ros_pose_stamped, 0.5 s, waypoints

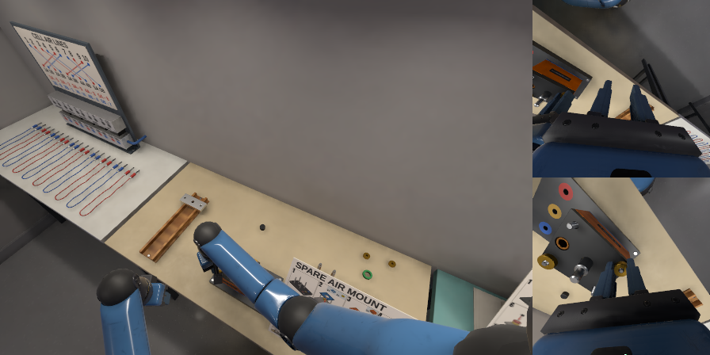R 459 113 933, -1 0 -100, -36 93 0, 22. L 360 274 1001, 18 -3 -98, 11 99 -1, 34. Base. Camera 107 -8 1765, 67 -7 -74, -11 -99 0
right_pose: {position: {x: 0.4586, y: 0.1129, z: 0.9328}, orientation: {x: 0.185, y: -0.983, z: -0.001, w: 0.004}}
right_gripper: {position: 0.0223}
left_pose: {position: {x: 0.3598, y: 0.2738, z: 1.0013}, orientation: {x: 0.056, y: 0.994, z: -0.009, w: 0.091}}
left_gripper: {position: 0.0343}
base: {forward: 0.0000, left: 0.0000, turn_left: 0.000}

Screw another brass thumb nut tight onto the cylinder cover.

right_pose: {position: {x: 0.4603, y: 0.1129, z: 0.9328}, orientation: {x: -0.329, y: -0.944, z: -0.002, w: -0.001}}
right_gripper: {position: 0.0131}
left_pose: {position: {x: 0.3602, y: 0.2735, z: 1.0010}, orientation: {x: 0.056, y: 0.994, z: -0.009, w: 0.090}}
base: {forward: 0.0000, left: -0.0005, turn_left: 0.000}
